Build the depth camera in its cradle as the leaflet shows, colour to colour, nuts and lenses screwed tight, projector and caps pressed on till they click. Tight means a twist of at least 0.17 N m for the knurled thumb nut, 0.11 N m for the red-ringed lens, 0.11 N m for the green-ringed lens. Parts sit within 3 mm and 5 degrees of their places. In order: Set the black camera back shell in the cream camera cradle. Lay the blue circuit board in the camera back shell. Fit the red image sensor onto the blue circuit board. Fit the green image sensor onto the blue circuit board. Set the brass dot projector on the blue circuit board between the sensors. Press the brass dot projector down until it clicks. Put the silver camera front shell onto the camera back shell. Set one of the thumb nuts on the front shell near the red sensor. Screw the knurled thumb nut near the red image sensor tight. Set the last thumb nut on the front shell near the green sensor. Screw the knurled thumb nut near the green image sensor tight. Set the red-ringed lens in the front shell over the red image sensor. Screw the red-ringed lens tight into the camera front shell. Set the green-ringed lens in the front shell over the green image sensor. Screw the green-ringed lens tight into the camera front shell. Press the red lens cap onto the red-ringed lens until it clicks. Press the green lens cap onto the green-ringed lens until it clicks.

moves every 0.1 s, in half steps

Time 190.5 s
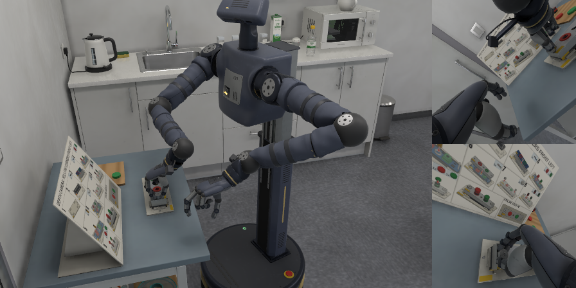C528 R444710542500600500402500520013t515531624i524557624m505562625r490543556l478542551e442654612 L486695496475594475595529513066t515494625i524413625m507413625r490460566l479461559e590621491

hold
Rt503519494i498494498m500488495
R499500504500498500500t501506498i499498499m500496498
R499500504500496500500t500499500i500501500m500501500
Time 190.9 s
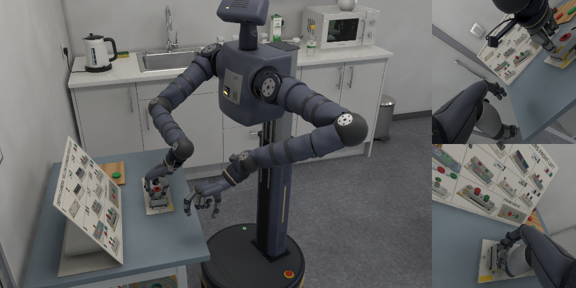C528 R444710542500600500402500520015t514530624i523557625m506562625r490543556l478542551e442654612 L486695496475594475595529513066t515494625i524413625m507413625r490460566l479461559e590621491

R499500504500492500500t501498500i500502500m500502500
R501500504500474500500t501497500i500503500m500503500
R501500502500452500500t500497500i500504500m500504500e467484529
R498500501500426500500t500496500i500508500m500505500r500498504l501498504
